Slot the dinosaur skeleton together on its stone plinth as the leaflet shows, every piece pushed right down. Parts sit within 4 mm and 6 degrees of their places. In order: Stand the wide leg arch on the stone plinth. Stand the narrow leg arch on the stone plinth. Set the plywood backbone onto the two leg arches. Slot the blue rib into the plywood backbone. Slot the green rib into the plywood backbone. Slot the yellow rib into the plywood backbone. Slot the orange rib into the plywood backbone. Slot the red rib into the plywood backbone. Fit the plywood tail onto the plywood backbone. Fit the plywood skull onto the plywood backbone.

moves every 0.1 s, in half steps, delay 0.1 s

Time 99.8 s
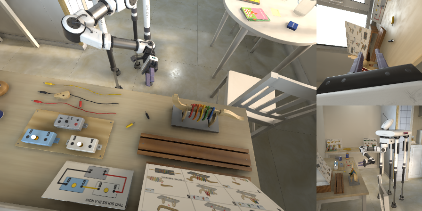C561 R500648362506510401462592507035e413611404

hold
hold
hold
hold
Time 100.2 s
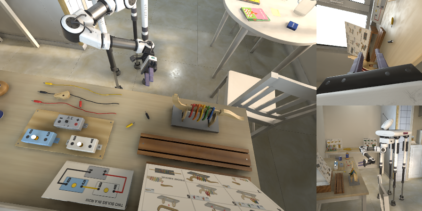C561 R500648362506510401462592507035e413611404

hold
hold
R490496498508502497540
R480490496517502492540
R468484493526504490540
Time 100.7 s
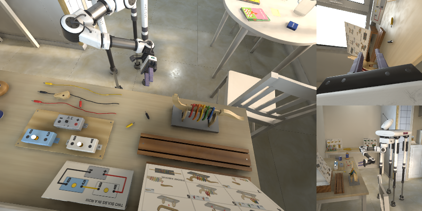C561 R498647362506514401463592511035e409610407

R460480491532506488540
R456478492534508487540
R453480493537510485540
R453480493537512485528
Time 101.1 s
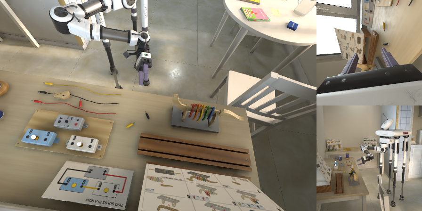C561 R491644360504532405471591530074e401606414

R453480493534512487500
R452482494534512487500
R450484496534514487500
R448486495534516487500
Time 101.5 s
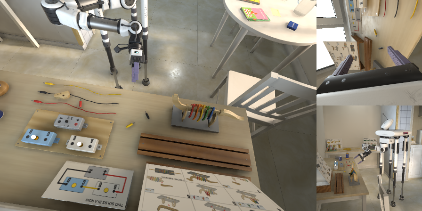C561 R480639359500558419485581558102e391602425

R446488494534516487500e477484533
R443490497532518486500
R440492498532520488500
R438494497533520490500
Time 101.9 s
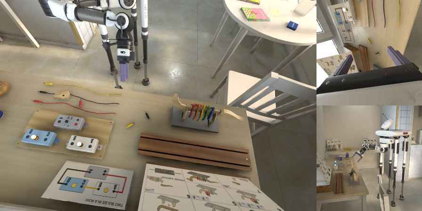C561 R470637358498574433499567574102e387600430

R436498496533520490500
R429502498530522491500
R426506499528524490500e489498519
R422510499527526492500e489496519
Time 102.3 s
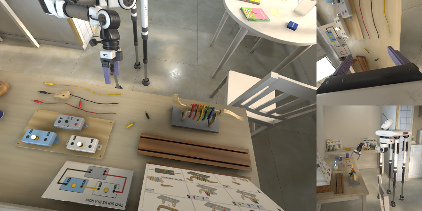C561 R456637358496588453516547587102e385600435

R418516499527528492500e490502518
R411524498527530494500e491506516
R404530500524532495500e489508519
R402534501521532496500e489510521
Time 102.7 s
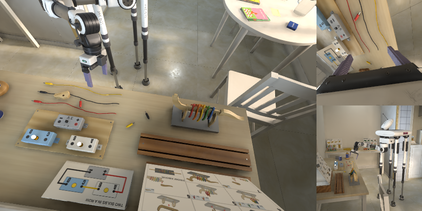C561 R436640357493597475538526589102e382601440

R399538502521532496500e490512518
R397538501522532499500e497506507
R397538501522532501500e498504506
R397538501521534502500
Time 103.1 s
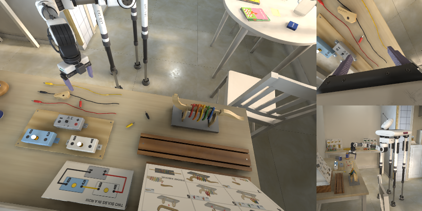C561 R417647358493599490557512581102e380602442

R398534499521534502500
R400542500520532504500
R404544500519532506500e510506482
R421558501515530506500e510516478
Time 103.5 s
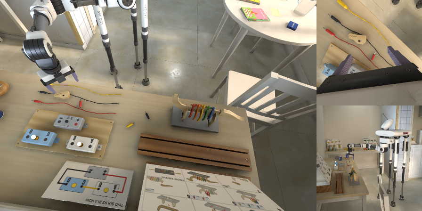C561 R393657358491599510577500564102e382605439

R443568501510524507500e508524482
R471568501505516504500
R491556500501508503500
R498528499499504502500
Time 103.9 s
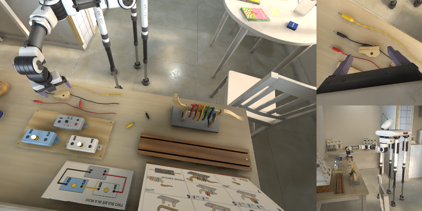C561 R383670358491598518586499551102e383610437

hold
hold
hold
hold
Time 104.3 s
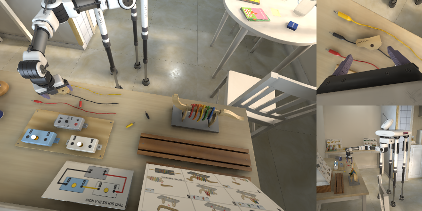C561 R383672358490598518586499550102e383611437

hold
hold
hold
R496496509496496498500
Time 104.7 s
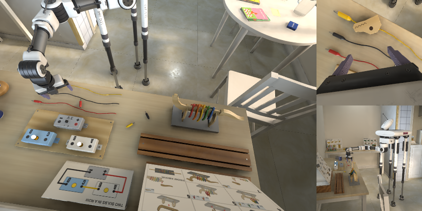C561 R383672358490598518586499550102e383611437

R491492520493492495500
R486492533489486491500
R482494540486482487500
R478500545483480488500
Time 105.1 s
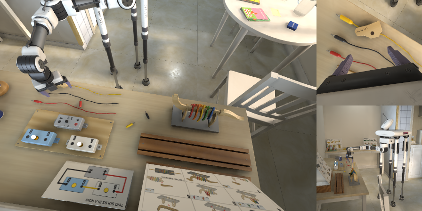C561 R381671363493599511582499557102e378612448

R482504542485482489500e477512577
R486508533489486491500e485512559
R490508522492492494500e491510540
R495504511497496497500
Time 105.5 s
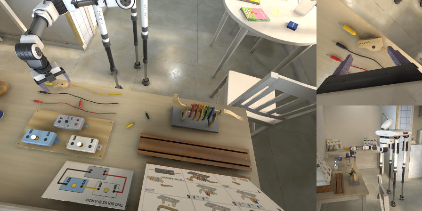C561 R377672371500600501575500566102e374615461

R498500504
R500500500500500500500
hold
hold
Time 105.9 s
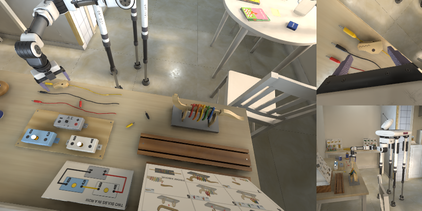C561 R377672371501600500574500567102e374615462

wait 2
R500502500
hold
R499502502
hold
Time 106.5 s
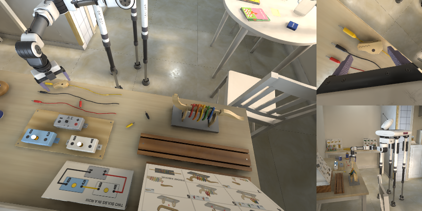C561 R377672371501600500574500567102e374615462

hold
hold
R495504511500498500500
R491508520500496500500
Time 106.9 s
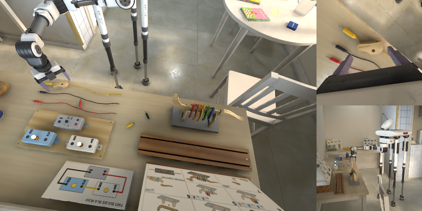C561 R377673372500600500574500567102e374616462

R491516520500496500500
R494522515
R497526507
R499522502
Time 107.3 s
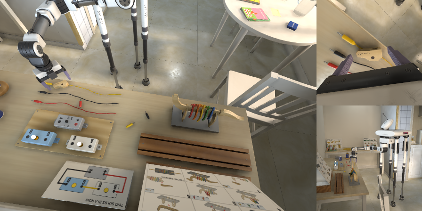C561 R375676376501600500573500569102e374617465

R500514500
hold
hold
R500500500500498500460
R500500500500498500460
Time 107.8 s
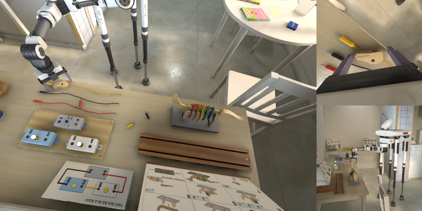C561 R375679376501600500573500569102e374619466

R500500500500500500460
R500500500500502500460
R500500500500500500460
R500500500500500500490
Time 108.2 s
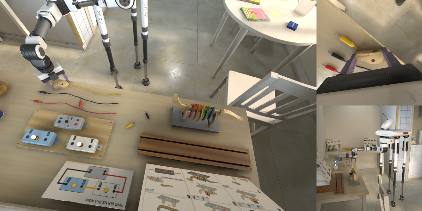C561 R375679376500600500573500569071e374619466

R500496500500500500490
R500476500498502499490
R503450497496504500500e496476509
R517424490487510501500e494466513
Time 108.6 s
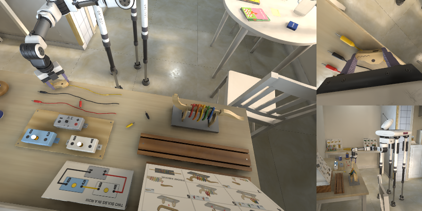C561 R375675376501600499573500568071e374617466

R538412484480514502500e495466517
R567424477473516501500
R589444471470518500500
R599456467468520499500
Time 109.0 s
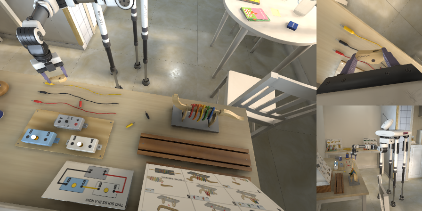C561 R383660373498599486579510561071e373613470

R599456467466520498500
R599456467464518497500e503504488
R601456468465518496500
R601456468465518496500
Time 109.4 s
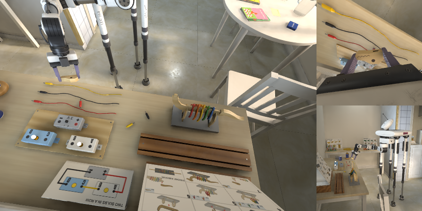C561 R406650365494591459587524542071e373615468

R601456468466516494500
R601454468466516494500
R601454468465516491500e515504441
R600454470465514491500
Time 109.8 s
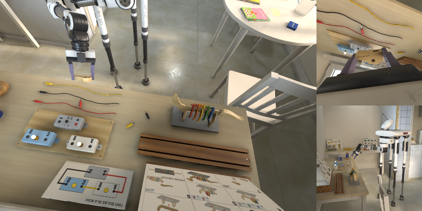C561 R428640358491579439593529524071e375616457

R600454470465514491500
R600454470465514489500
R600452470464512489500e538504412
R600452471464510489500e545498411
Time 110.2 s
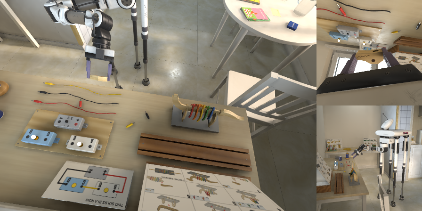C561 R449630352489561422596526506071e382618440

R602452472464510489500e557498405
R604458471465508489500e566500404
R606464472465508489500e576500405
R603470473468506493500e578496412
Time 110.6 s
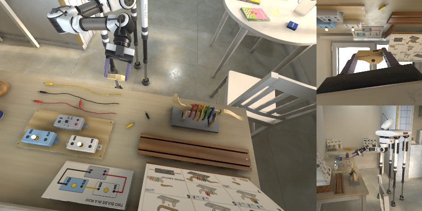C561 R470621345487540409598518494071e396617419

R603480475472504494500e585498419
R600488476474502495500e588500429
R600494476475500498500e584500438
R600500476478500499500e587504444
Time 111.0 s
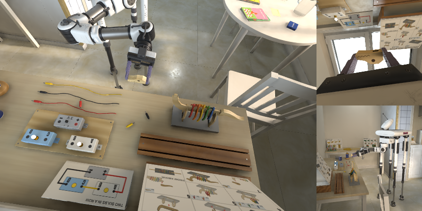C561 R492617340485521403599511487071e414617404

R600502476480500500500e594500449
R599504478480500500500e595500456
R594504480480500500500e589502465
R575504483483498499500e571502476
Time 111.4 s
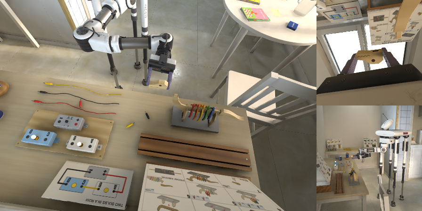C561 R513617335485507401598509485071e434617394

R553502488487498499500
R527500494
R510500498
hold
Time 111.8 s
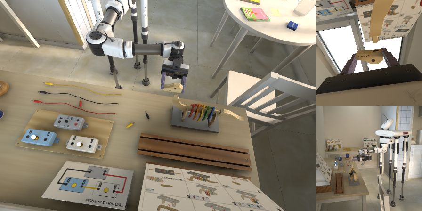C561 R522618332485500401599507485071e441618392

hold
R498512495499500502500
R496524489
R496526489501500503500
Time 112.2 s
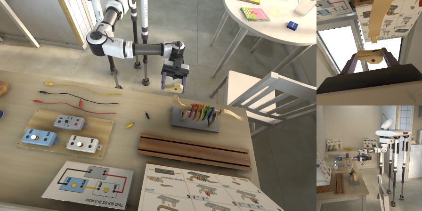C561 R522619332485500401599508485071e441618392

R498520495501500503500
R501516498
R500514500
R500510500
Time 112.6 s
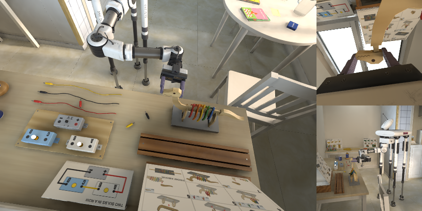C561 R522623330485499401598509485071e441621393

hold
hold
hold
R502494501e501488498
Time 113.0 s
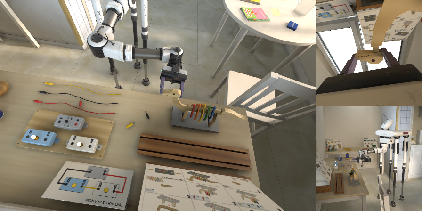C561 R522624331485499401598509485071e441621393

R502486501
R502488501
R500494500
hold
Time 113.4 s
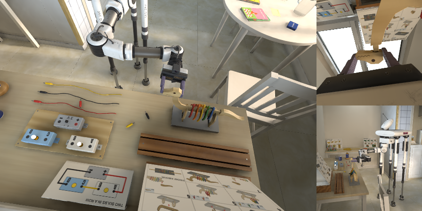C561 R522622331485500401598509485071e441619393

hold
R500504504499502497500
R499510508498502495500
R499514508
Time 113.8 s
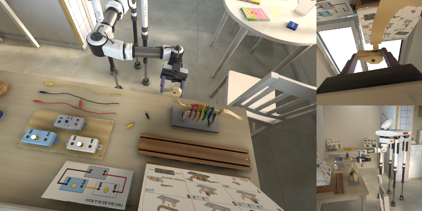C561 R522622331485499401598508485071e441620393

R498512504
R500506500
hold
hold
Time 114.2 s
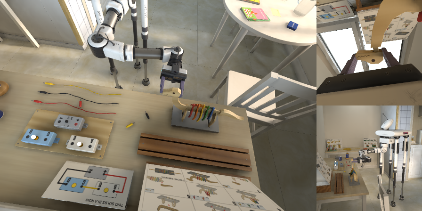C561 R522624332484499401599507484071e441621393

R500506500
R500512500
R500516500
R500514500
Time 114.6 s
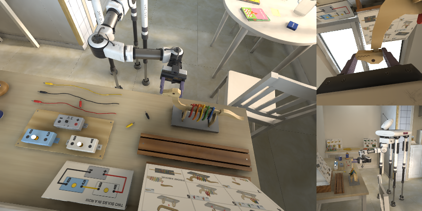C561 R522626332484499401599507484071e441623393

R500510500
hold
hold
hold
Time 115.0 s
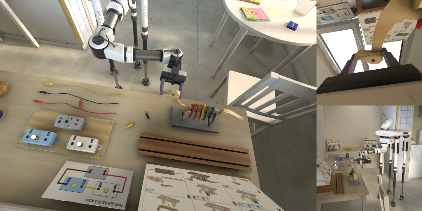C561 R522628332484499401599507484071e441623393

hold
R500502500502500501519
hold
hold
R500500500500500500500
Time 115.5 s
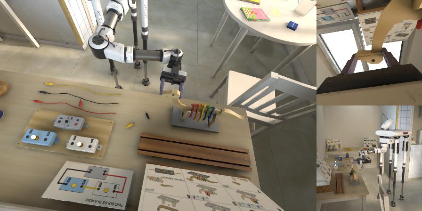C561 R522628332484500401599507484072e441623393

hold
hold
R501498503
R503492519e501492498
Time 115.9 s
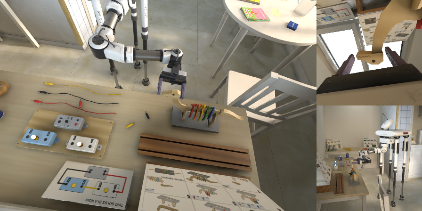C561 R522628332484500401599507484090e441623393

R506484537503500499500e503490497
R507474540512500498500e508490497
R505464533520500498500e508488497
R503458519530500496500e506484496
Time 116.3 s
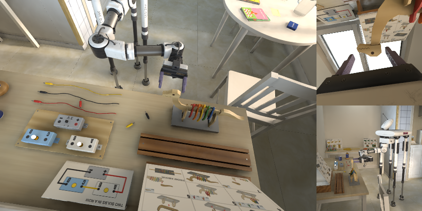C561 R523623339485507401599507485090e442621393

R501456507535502494500
R502456501537502494500
R503458499535500495500
R500466500528500497500
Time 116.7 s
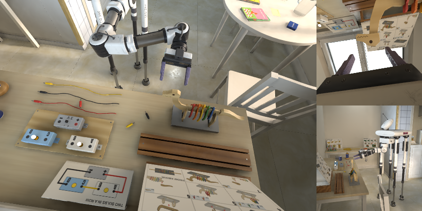C561 R523614340485530406599507486090e445619392

R500478500519500497500
R500490500509500500500
R500496500
R500500500500500500500
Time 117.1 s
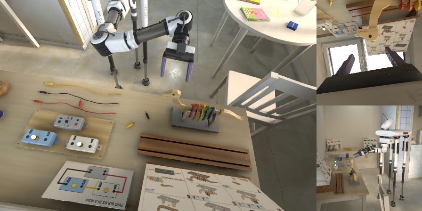C561 R523610341485541410599508488090e447616391

R500500500
hold
hold
hold
